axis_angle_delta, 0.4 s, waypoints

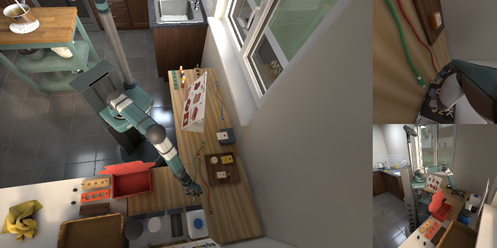R 714 -77 807, 32 -51 -80, 83 56 -2, 13, tips 17 27 106, 17 67 108, 6 43 74. Base. Camera 661 -209 2037, -23 38 -89, 78 62 6

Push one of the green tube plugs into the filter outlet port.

position: 0.6 0.5 -0.4; rotation: -0.13 -0.94 0.33 1.5; gripper: 1.3; thumb: 0.0 0.0 0.0; index: 0.0 0.0 0.0; middle: 0.0 0.0 0.0
base: 0.0 0.0 0.0
